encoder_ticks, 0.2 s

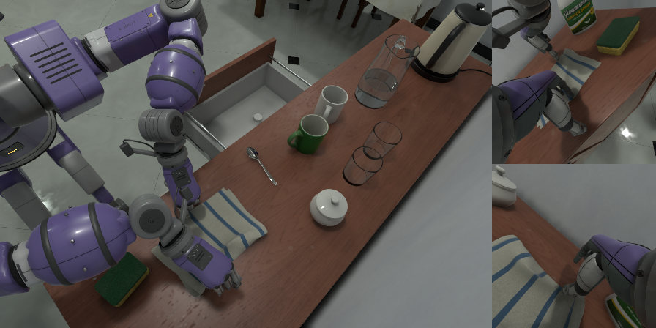R joints 129 -7 -96 68 -133 66 -106, 647 186 885, 24 5 -97, 95 20 24, 36, tips 15 12 124, 15 82 126, 6 43 74, -10 40 66. L joints -2 110 35 133 78 -56 48, 440 233 862, -14 3 -99, -96 25 15, 44, tips 15 -6 125, 15 -87 126, 6 -43 74, -10 -40 66. Torso joints 280. Camera 728 101 1545, -32 41 -85, 70 71 8
3521,1972,960,2816,539,2797,848,36,15,12,124,15,82,126,6,43,74,-10,40,66,2029,3305,2451,3565,2937,1416,2600,44,15,-6,125,15,-87,126,6,-43,74,-10,-40,66,280

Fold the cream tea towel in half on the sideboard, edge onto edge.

3504,1963,950,2801,522,2783,855,36,15,11,125,15,82,126,6,43,74,-10,40,66,2024,3307,2449,3563,2937,1418,2600,43,15,-6,125,15,-87,125,6,-43,74,-10,-40,66,281
